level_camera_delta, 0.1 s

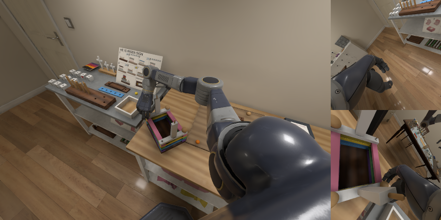R -102 538 484, -10 98 16, -23 13 -96, 30, tips 15 24 124, 24 69 126, 6 69 125, -10 40 66, -21 40 59. L -537 405 -21, 0 100 0, 70 0 -72, 32, tips 15 -23 124, 23 -70 125, 7 -70 125, -10 -40 66, -22 -39 59. Base. Head -34 46. Camera 656, 0 72 69, 100 0 0

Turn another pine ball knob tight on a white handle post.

R500499501501452499499t500500500i500500500m500500500r500500500l500500499 L500500500500500500501t500500500i500500500m500500500r500500500l501500499 B500500500
